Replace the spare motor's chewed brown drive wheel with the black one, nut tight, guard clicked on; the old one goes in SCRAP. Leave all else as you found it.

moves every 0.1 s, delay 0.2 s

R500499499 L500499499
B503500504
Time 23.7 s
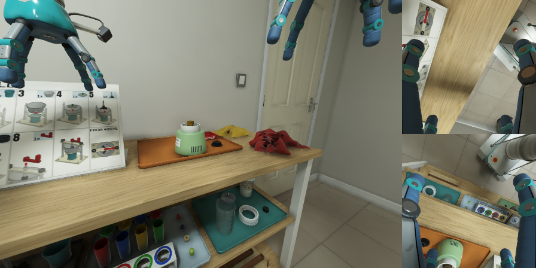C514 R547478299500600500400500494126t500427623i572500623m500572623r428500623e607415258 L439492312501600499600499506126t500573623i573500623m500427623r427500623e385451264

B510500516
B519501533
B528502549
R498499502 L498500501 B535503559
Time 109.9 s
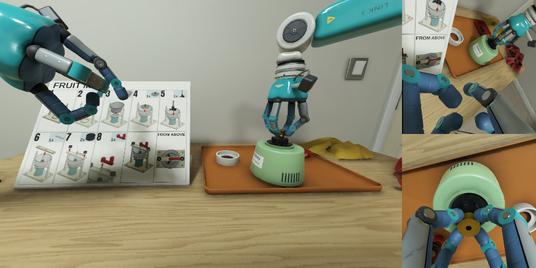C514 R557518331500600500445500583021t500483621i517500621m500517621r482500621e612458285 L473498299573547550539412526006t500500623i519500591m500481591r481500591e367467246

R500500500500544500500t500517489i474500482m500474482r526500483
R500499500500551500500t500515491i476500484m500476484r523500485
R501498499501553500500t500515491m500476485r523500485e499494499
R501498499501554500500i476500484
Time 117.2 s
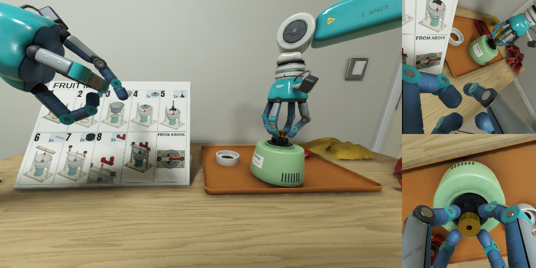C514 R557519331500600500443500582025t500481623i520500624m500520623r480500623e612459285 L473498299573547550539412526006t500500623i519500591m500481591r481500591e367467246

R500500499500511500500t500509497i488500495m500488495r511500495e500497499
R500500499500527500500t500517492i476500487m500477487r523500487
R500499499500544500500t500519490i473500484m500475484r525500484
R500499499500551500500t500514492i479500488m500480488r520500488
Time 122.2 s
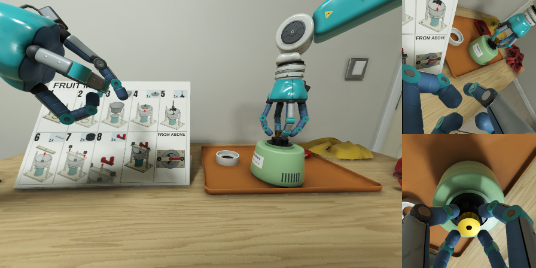C514 R557519331500600500485500401036t500475623i525500623m500525623r475500623e608446283 L473498299573547550539412526006t500500623i519500591m500481591r481500591e367467246

R500499499500446500500
R500499499500447500500e502503500
R500498499500447501500
R499498499500447501500
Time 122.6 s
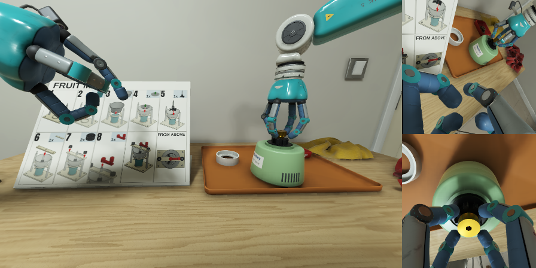C514 R557519331500600500561500421036t500475623i525500623m500525624r475500623e609450284 L473498299573547550539412526006t500500623i519500591m500481591r481500591e367467246

R500499499500446500500
R500499499500446500500
R500499499500447500500
R500498500500447501500e502504500
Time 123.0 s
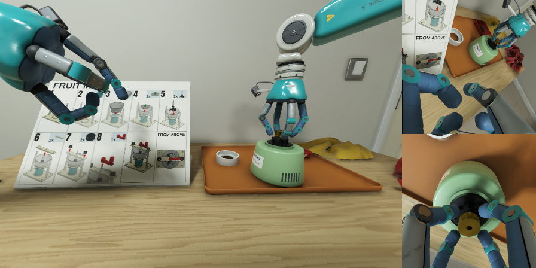C514 R557519331500600500600500499036t500475623i525500623m500525624r475500623e611453285 L473498299573547550539412526006t500500623i519500591m500481591r481500591e367467246

R501498499500447500500
R500498499501446500500
R500499499500446500500
R500499499500447500500
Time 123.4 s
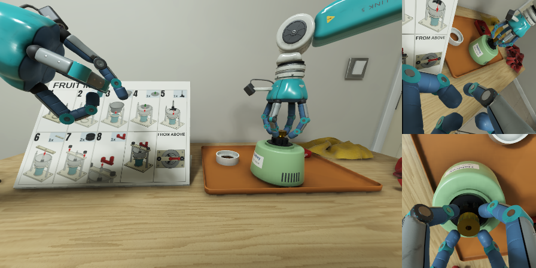C514 R557519331500600500577500564036t500475623i525500623m500525624r475500623e611454285 L473498299573547550539412526006t500500623i519500591m500481591r481500591e367467246

R500499500500447500500e500503501
R500499499500446500500
R500498499500446501500
R500499499500450500500
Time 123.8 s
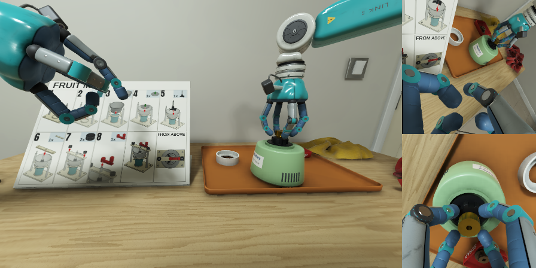C514 R557519331500600500508500600036t500475623i525500623m500525624r475500623e612457285 L473498299573547550539412526006t500500623i519500591m500481591r481500591e367467246

R500499500500469500500
R500499499500489500500
R500498499
hold
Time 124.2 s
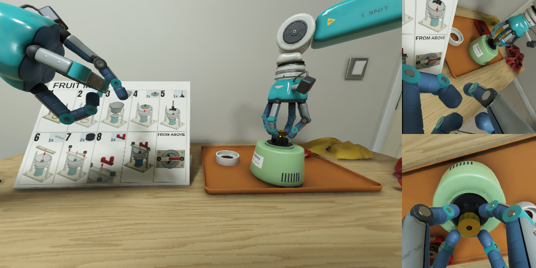C514 R557519331500600500444500583036t500475623i525500623m500525624r475500623e613459285 L473498299573547550539412526006t500500623i519500591m500481591r481500591e367467246

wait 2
Rt500507501i492500501m500491500r509500500
R500499499500501500500t500505500i496500500m500495499r505500499
Rt500508497i487500495m500485494r515500494
R500499499500502500500t500505500i494500500m500494500r506500500
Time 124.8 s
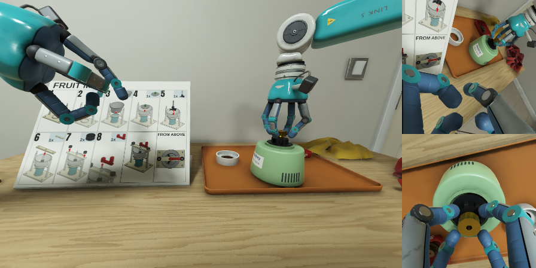C514 R557519331500600500443500582031t500478623i522500624m500522624r478500624e613459285 L473498299573547550539412526006t500500623i519500591m500481591r481500591e367467246

R500499499500505500500m500497501r503500501
R500499499500510500500t500504498i493500497m500494497r506500497
R500500499500527500500t500512492i481500488m500481488r519500488e498495500
R500500499500544500500t500519487i472500479m500471479r529500479
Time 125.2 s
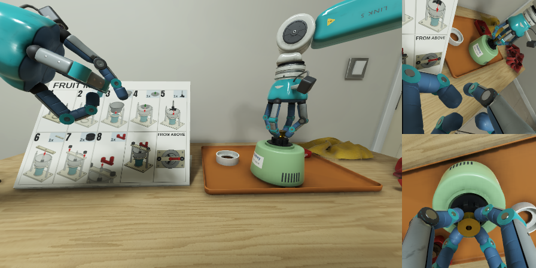C514 R557519331500600500448500586022t500482624i518500624m500518624r482500624e613459285 L473498299573547550539412526006t500500623i519500591m500481591r481500591e367467246

R500499499500552500500i473500481m500473481r527500481
R500498499500553500500t500517490i474500482m500474482
R500498499500553500500i475500483
R500498499500553500500e498493499
